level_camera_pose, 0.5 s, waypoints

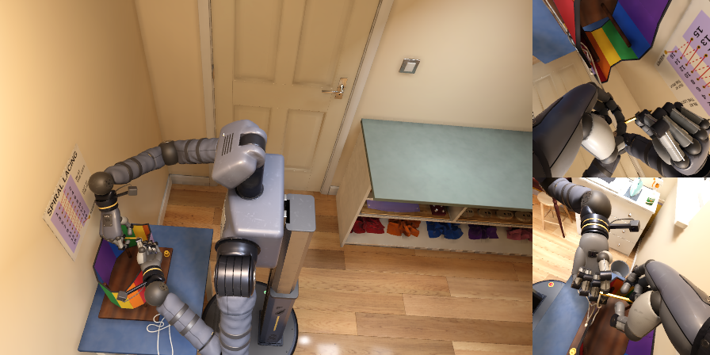R -371 1191 639, 31 95 10, -6 12 -99, 6, tips 18 32 106, 18 62 108, 6 44 73, -10 42 63, -21 38 58. L -344 1186 649, -35 -45 82, 13 -89 -43, 0, tips 18 -36 106, 19 -50 108, 7 -44 66, -10 -41 59, -22 -40 53. Base. Camera 1600, 6 79 61, 100 -7 0
R407798410531595510494512401006t500500500i500500500m500500500r500500500l500500500 L414797412465455582513411457000t500500500i500500500m500500500r500500500l500500500 B500500500

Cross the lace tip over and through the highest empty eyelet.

R409790418543589486474497403006m500500501r500499501l500501502 L413798410479457588528411463000t501497499i501503498r500500501
